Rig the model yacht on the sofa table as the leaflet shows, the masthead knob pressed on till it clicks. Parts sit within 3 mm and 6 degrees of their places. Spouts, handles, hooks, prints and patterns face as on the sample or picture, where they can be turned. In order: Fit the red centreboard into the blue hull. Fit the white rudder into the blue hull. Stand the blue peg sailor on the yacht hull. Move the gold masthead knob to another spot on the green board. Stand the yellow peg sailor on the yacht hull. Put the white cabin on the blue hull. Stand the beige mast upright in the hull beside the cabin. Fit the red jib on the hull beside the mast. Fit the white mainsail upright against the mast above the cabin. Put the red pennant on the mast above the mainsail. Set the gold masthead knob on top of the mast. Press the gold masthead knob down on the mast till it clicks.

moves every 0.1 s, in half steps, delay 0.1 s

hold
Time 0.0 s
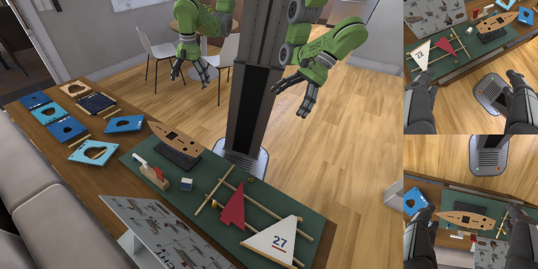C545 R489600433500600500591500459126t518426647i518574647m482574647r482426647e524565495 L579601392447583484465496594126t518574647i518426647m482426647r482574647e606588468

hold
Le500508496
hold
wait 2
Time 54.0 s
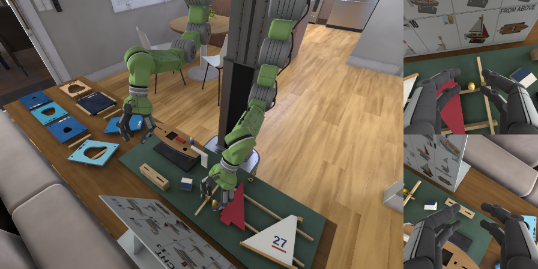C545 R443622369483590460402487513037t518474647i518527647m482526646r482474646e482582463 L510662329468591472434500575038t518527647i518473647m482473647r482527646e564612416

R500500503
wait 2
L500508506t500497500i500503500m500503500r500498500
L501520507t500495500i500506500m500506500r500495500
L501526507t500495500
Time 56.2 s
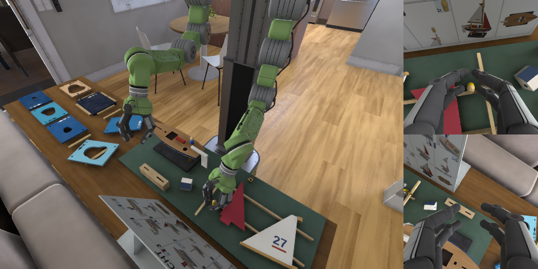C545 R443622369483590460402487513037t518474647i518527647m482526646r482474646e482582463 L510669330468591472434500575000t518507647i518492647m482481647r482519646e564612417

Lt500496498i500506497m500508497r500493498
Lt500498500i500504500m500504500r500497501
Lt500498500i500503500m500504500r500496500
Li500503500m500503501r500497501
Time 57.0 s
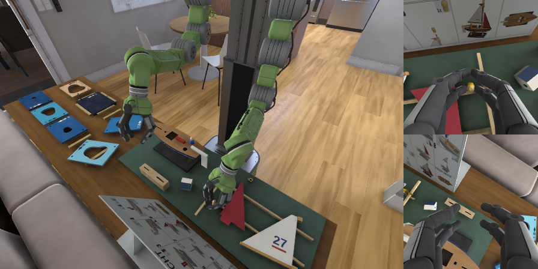C545 R443622369483590460402487513037t518474647i518527647m482526646r482474646e482582463 L510669330468591472434500575000t518506647i518494648m482486647r482514647e564612417

Li500507497r500496498
L500494503
L500486503
L495472507t500496498
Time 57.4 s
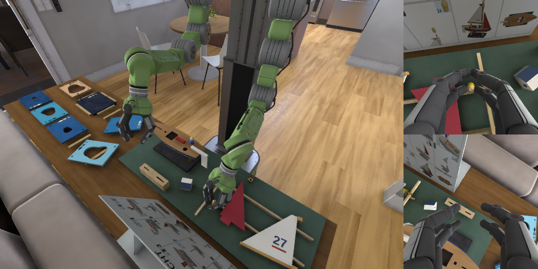C545 R443622369483590460402487513037t518474647i518527647m482526646r482474646e482582463 L510668330468591472434500575000t518506647i518494647m482487647r482514646e564612417

L488460516i500506497
L478450533
L466446549
L456446562t500497498
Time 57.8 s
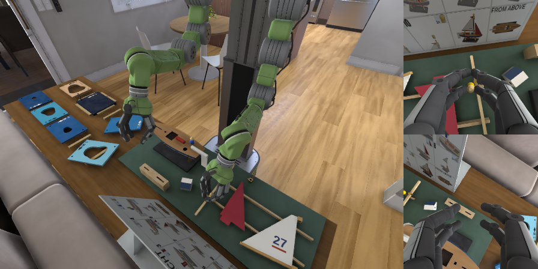C545 R443622369483590460402487513037t518474647i518527647m482526646r482474646e482582463 L505659336468591472434500575000t518506647i518494647m482487647r482514646e564613420

L449446575
L446446577i500505497
L447446579
L448444580
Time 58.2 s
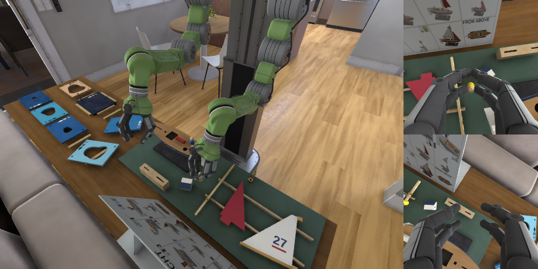C545 R443622369483590460402487513037t518474647i518527647m482526646r482474646e482582463 L494647352468590471434501575000t518506646i518494647m482487647r482514646e562613426

L450444582i500505498
L454452584
L459464584t500497498
L467482574i500505498
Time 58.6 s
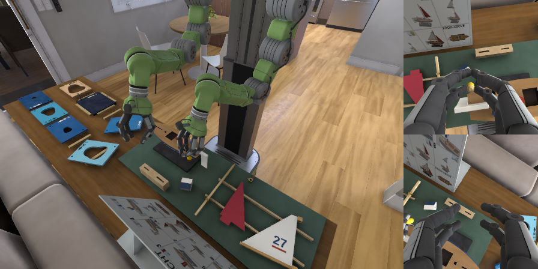C545 R443622369483590460402487513037t518474647i518527647m482526646r482474646e482582463 L484637370468590471434501575000t518506646i518494647m482487647r482514646e560612430

L476496561
L486508542
L493514522t500498499
L499514508i500504498
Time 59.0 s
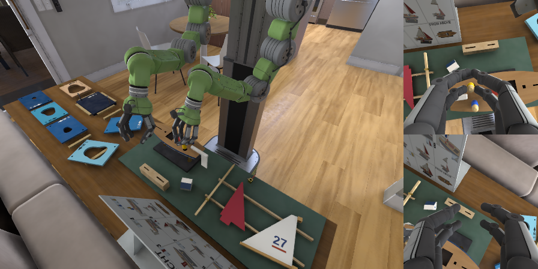C545 R443622369483590460402488513037t518474647i518527647m482526646r482474646e482582463 L480638379468591472434501575000t518507646i518494647m482487647r482514646e561612433

L501510502
L501504502501500502500
hold
hold
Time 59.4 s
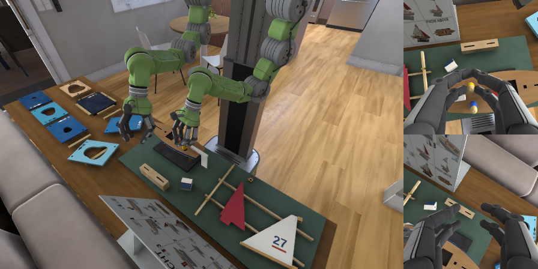C545 R443622369483590460402488513037t518474647i518527647m482526646r482474646e482582463 L480640379468591472434500575000t518507646i518494646m482487647r482514646e561613434

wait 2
L501500502
L501502502499500498500
L503502503
L501504504497500497500
L501506504
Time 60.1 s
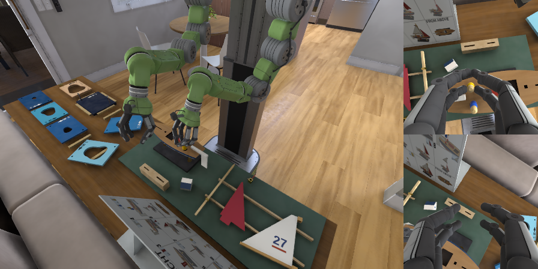C545 R443622369483590460402488513037t518474647i518527647m482526646r482474646e482582463 L481640379469591472434501575000t518507646i518494646m482487647r482514646e561613434

L503506503
L503508503
L501508502
L501506502
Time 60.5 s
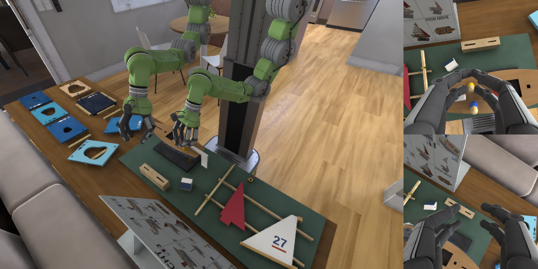C545 R443622369483590460402488513037t518474647i518527647m482526646r482474646e482582463 L481642380470591471434502575000t518507646i518494646m482487647r482514646e562613434

L500504500
L501504502
hold
hold
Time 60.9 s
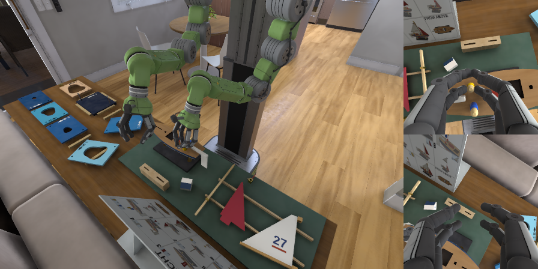C545 R443622369483590460402488513037t518474647i518527647m482526646r482474646e482582463 L481644380470591471434502575000t518507646i518494646m482487647r482514646e562613434

R490498501 L501500502
R479498500498502501500 L500502500t500504500i500497500m500500499r500500499
R469498498500504503500 Lt500520502i500480502m500486501r500513501
R462500496 Lt500533501i500465502m500474501r500525501
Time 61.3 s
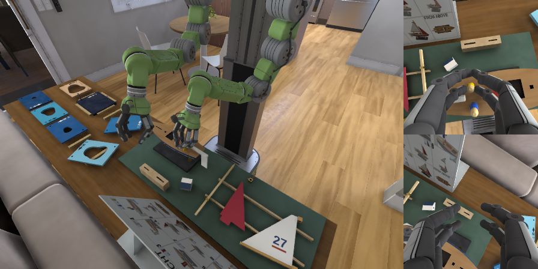C545 R440622368483590460402487514037t518474647i518527647m482526646r482474646e481581462 L481644379469591471434502575001t518509646i518492646m482486646r482515646e562613434

R463498498 L501494502t500531499i500467500m500474500r500525500
R473498500498502501500 L501488502
R486498502 L501476504t500506499
L503466503i500497499r500503500
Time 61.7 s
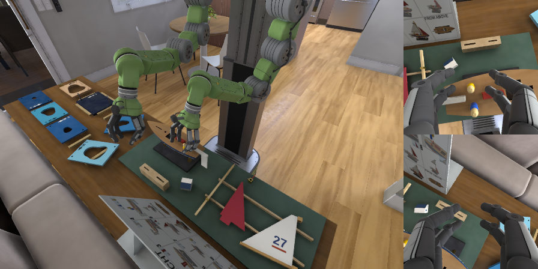C545 R433622368481590460402486515037t518474647i518527647m482526646r482474646e478580461 L481642379470591471434502575069t518543646i518458647m482460647r482540647e562613434

L502466496500496500500
L502474487502492499500i500501500
L501492477504484499500t500499500
R500498500 L503512468506478498500
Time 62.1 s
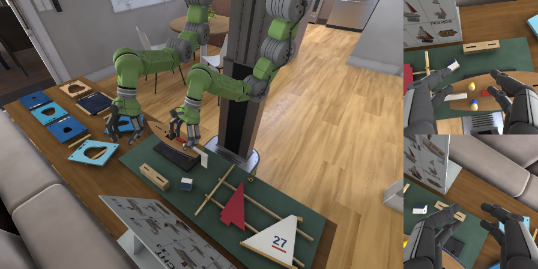C545 R432622368481590460402486515037t518474647i518527647m482526646r482474646e478580461 L481636378471591471431502573070t518543646i518457647m482458647r482542647e559611432

L504530459507472496500i500501500
L504542454507468496500
L505548451507466496500
L506548449507466496500
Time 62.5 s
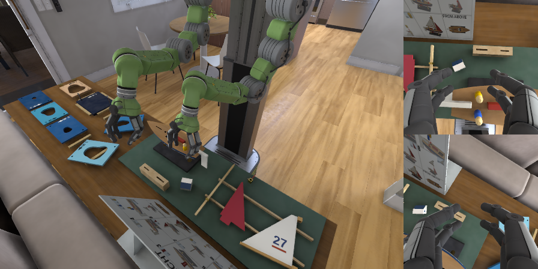C545 R432622368481590460402486515037t518474647i518527647m482526646r482474646e478580461 L482644368480593471417500556069t518543646i518458647m482458647r482542647e554610427

L505546451507468496500
L504546454507468496500
L506550455506470498500
L505550461504472499500
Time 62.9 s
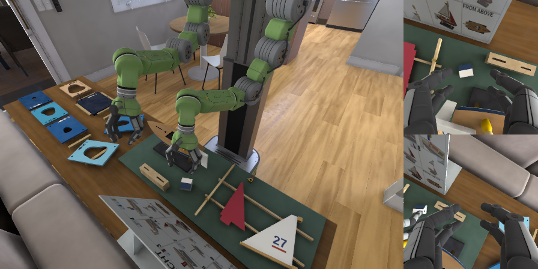C545 R432622368481590460402486515037t518474647i518527647m482526646r482474646e478580461 L483655357490596473406500534069t518543646i518458647m482458647r482542647e549607421

L505546472504480499500
L503540482503486500500
L501530492
L502520499
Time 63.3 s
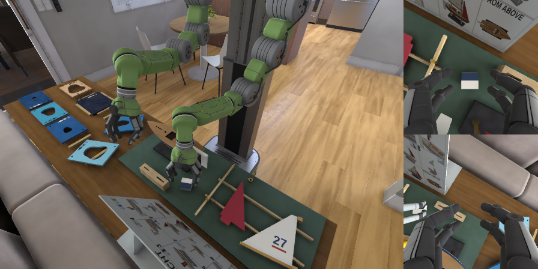C545 R432622368481590460402486515037t518474647i518527647m482526646r482474646e478580461 L483665352495597475402500521069t518543646i518458647m482458647r482542647e546606417

L501508502
L501502502500500500500
hold
L501498502
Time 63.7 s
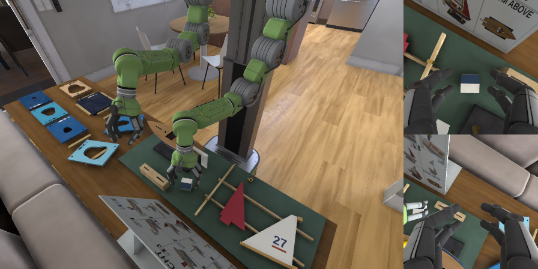C545 R432622368481590460402486515037t518474647i518527647m482526646r482474646e478580461 L483667351495597475402500521069t518543646i518458647m482458647r482542647e546606417

hold
hold
L501506502t500495500i500505500m500505500r500495500
L503516503
L503524503497498500500t500495500i500505500m500505500r500495500
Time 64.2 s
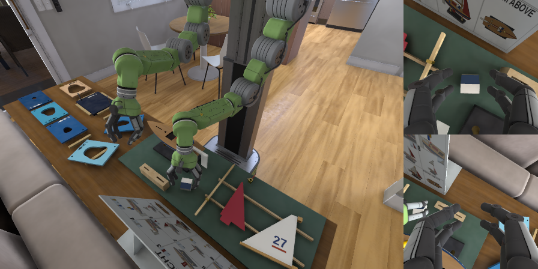C545 R432622368481590460402486515037t518474647i518527647m482526646r482474646e478580461 L484669352495597475402500521062t518539646i518461647m482461647r482539647e546606417

L501524502t500495500i500505500m500505500r500495500
L501518502500500500500t500497500i500505499r500495499
L501512502t500493499i500510498m500510498r500490498
Lt500499500i500502500m500502500r500498500
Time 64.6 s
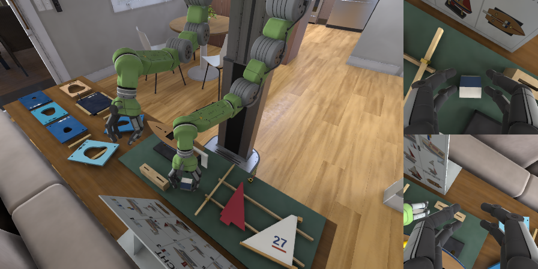C545 R432622368481590460402486515037t518474647i518527647m482526646r482474646e478580461 L484673351495597474402500520050t518534646i518468646m482467646r482532646e546606417

Li500498501m500499501r500502501
L501498502t500502501
Lm500498500
L501500502t500498500i500503500m500503500r500497500
Lt500492500i500509500m500509500r500491500
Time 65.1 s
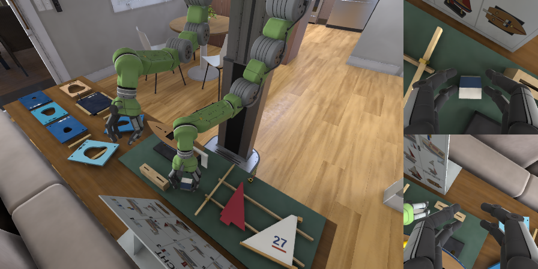C545 R432622368481590460402486515037t518474647i518527647m482526646r482474646e478580461 L484673351495597474402500520051t518534647i518467647m482467647r482533647e546606417

L501502502t500488500i500512500m500512500r500488500
Lt500488500i500512500m500513500r500488500
Lt500488500i500511500m500500499r500501499
Lt500500499i500503499m500507498r500493498
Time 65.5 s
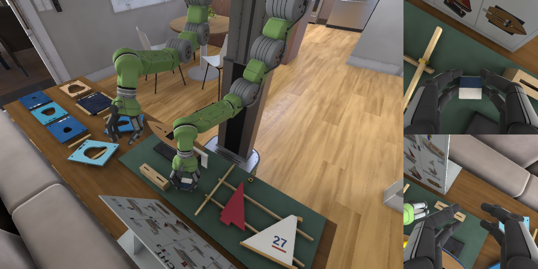C545 R432622368481590460402486515037t518474647i518527647m482526646r482474646e478580461 L484673351495597474402500520023t518519647i518480647m482472648r482528648e546606417

Lt500500498i500505497m500513496r500487496
Lt500497497i500508495m500518495r500482495
Lr500482495
Li500505498
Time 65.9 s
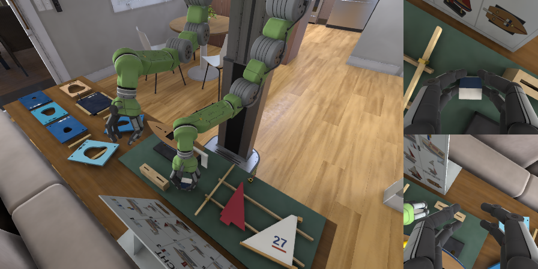C545 R432622368481590460402486515037t518474647i518527647m482526646r482474646e478580461 L484674351495597474402500520012t518516644i518488642m482473647r482527647e546606417

hold
hold
L501492502
L501482502
L497472503500504500500i500499500
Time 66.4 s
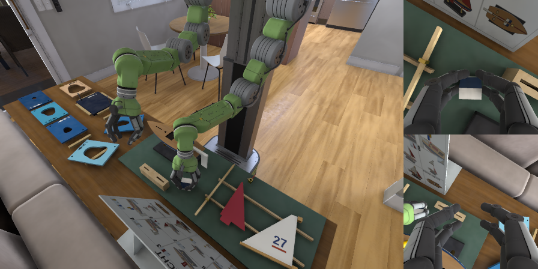C545 R432622368481590460402486515037t518474647i518527647m482526646r482474646e478580461 L484673351495597474402500520009t518515644i518490642m482473647r482527647e546606417

L493464504500510500500
L484460506500516500500
L478462509500522500500
L474466510500530500500
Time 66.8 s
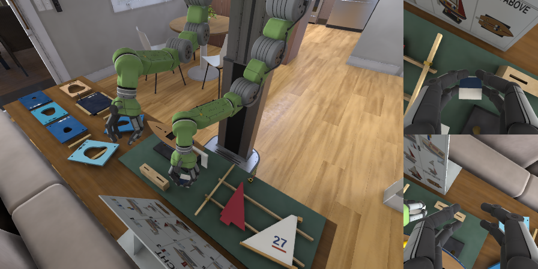C545 R432622368481590460402486515037t518474647i518527647m482526646r482474646e478580461 L481666352493597475404500529010t518515644i518489642m482473647r482527647e545606417

L469470514500534500500
L469474514500536500500
L471476515500536500500
L472476517500536500500
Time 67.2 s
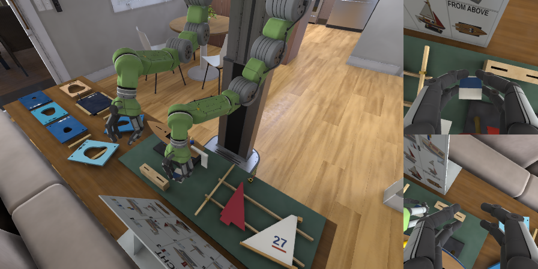C545 R432622368481590460402486515037t518474647i518527647m482526646r482474646e478580461 L474660355487597477414500552010t518515644i518489642m482473647r482527647e543604417

L475476520500538500500
L477474523500538500500
L480474526500536500500
L485474529500536500500
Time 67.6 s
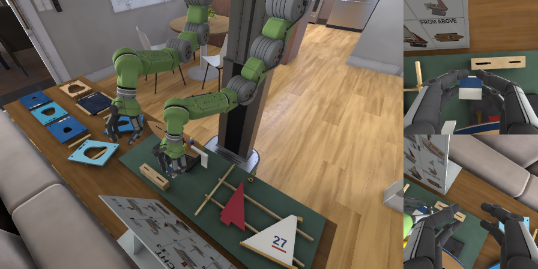C545 R432622368481590460402486515037t518474647i518527647m482526646r482474646e478580461 L469655359481597482432501573010t518515644i518489642m482473647r482527647e542603417

L488470532501536502500
L491466535501536502500
L493466538500536500500
L495468539500536500500
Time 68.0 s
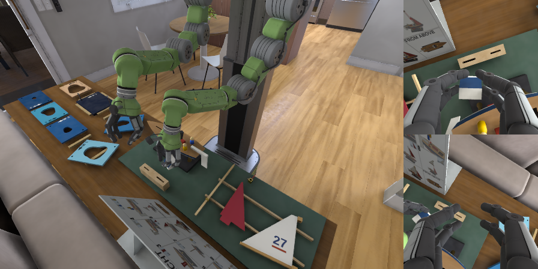C545 R432622368481590460402486515037t518474647i518527647m482526646r482474646e478580461 L466648366477596487454500589010t518515644i518489642m482473647r482527647e542603418

L495470539502536499500
L496470541502536499500
L497472542500538500500
L499474544500538500500
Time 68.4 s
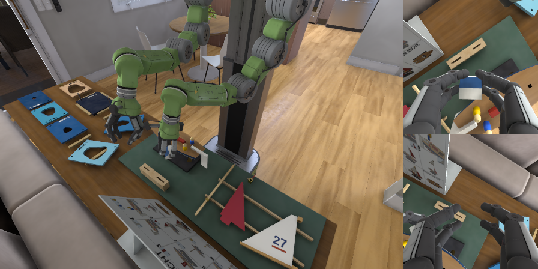C545 R432622368481590460402486515037t518474647i518527647m482526646r482474646e478580461 L465642375475597494480501598010t518515644i518489642m482473647r482527647e542603420

L500478543502536499500
L499484541502536499500
L498486540500536500500
L499494541500536500500
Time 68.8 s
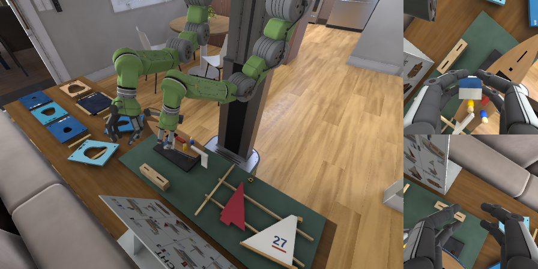C545 R432622368481590460402486515037t518474647i518527647m482526646r482474646e478580461 L464638384474597501508501600010t518515644i518489642m482473647r482527647e542603422

L500498543502536499500
L500500543502536499500
L500500543500536500500
L503504543500536500500
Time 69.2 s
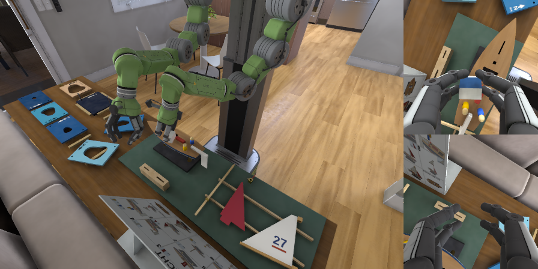C545 R432622368481590460402486515037t518474647i518527647m482526646r482474646e478580461 L464638393476597508534501594010t518515644i518489642m482473647r482527647e542603424

L504506544501536502500
L503512540502532499500
L502516533502526499500
L503520524500520500500
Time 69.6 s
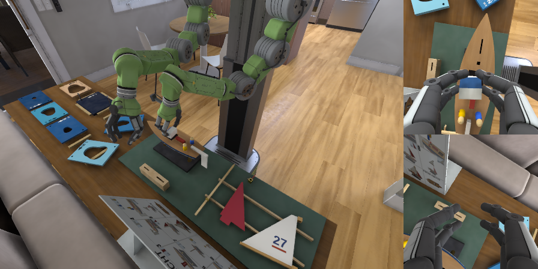C545 R432622368481590460402486515037t518474647i518527647m482526646r482474646e478580461 L464640402479597514556500583010t518515644i518489642m482473647r482527647e543604426

L503520516500512500500
L502516509500506500500
L503512503
hold
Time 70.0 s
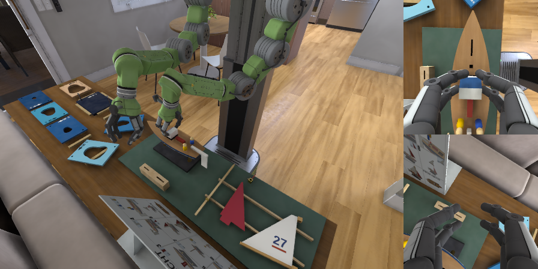C545 R432622368481590460402486515037t518474647i518527647m482526646r482474646e478580461 L464644405480597516563500577010t518515644i518489642m482473647r482527647e544605427

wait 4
L503498500
hold
hold
hold
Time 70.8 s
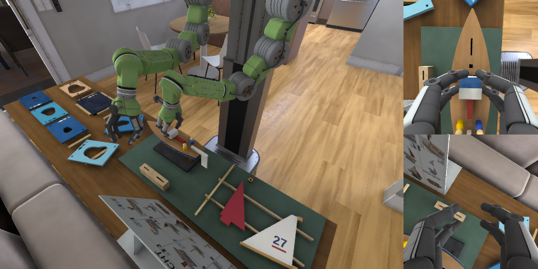C545 R432622368481590460402486515037t518474647i518527647m482526646r482474646e478580461 L465644404480597516563500578010t518515644i518489642m482473647r482527647e544605427

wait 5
L501500502
L500502503499498498500
L500504503
L500506503500500497500
L501506502
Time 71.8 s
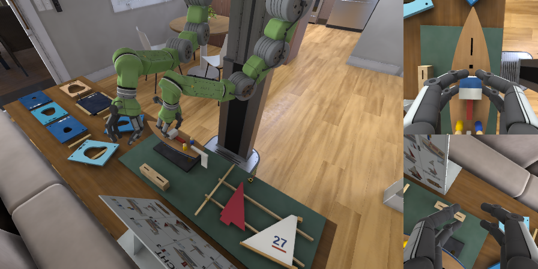C545 R432622368481590460402486515037t518474647i518527647m482526646r482474646e478580461 L464646404481597516562499578010t518515644i518489642m482473647r482527647e543605427

L501506502500500500500
hold
L503502500
L503502500
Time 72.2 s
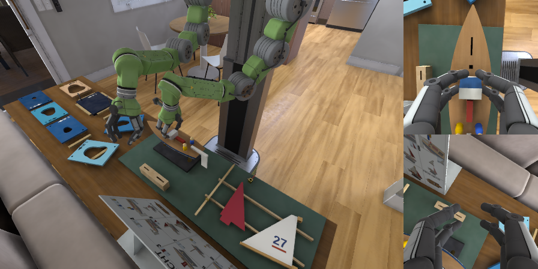C545 R432622368481590460402486515037t518474647i518527647m482526646r482474646e478580461 L464647404482597516563499578010t518515644i518489642m482473647r482527647e543605427

hold
hold
L501498502
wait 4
L501500502r500483495
L501502502t500505501i500495502m500512497r500488497
Lt500514503i500484504m500501499r500500499
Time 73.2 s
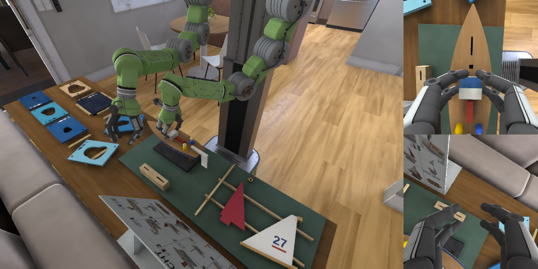C545 R432622368481590460402486515037t518474647i518527647m482526646r482474646e478580461 L464647404482597516562499578010t518515644i518489642m482472647r482527647e544605427

Lt500520503i500476504m500492500r500508500
Lt500516502i500479503m500490500r500509500
Lm500491500r500509500
L501496502t500503500i500495500m500496500r500504500
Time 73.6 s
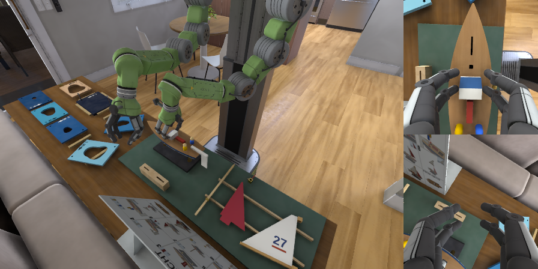C545 R432622368481590460402486515037t518474647i518527647m482526646r482474646e478580461 L464647404482597516562499578053t518535647i518466647m482465647r482535647e544605427

L501492502
L501484502
L503476500
L501468502
